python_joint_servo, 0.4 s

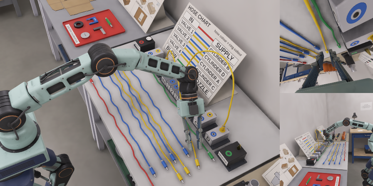R joints 1 68 -14 54 -33 70 -66, 632 -276 50, -20 -68 -71, 96 -29 1, 24. Torso joints 377. Base. Camera 149 -757 1121, 29 58 -76, 90 -44 0
arm.servo_j([0.021, 1.185, -0.249, 0.939, -0.579, 1.226, -1.152])
arm.gripper.move(0.024)
torso.move(0.377)
base.move(0.000, 0.000, 0.000)

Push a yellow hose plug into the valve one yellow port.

arm.servo_j([0.074, 1.211, -0.263, 0.945, -0.591, 1.173, -1.164])
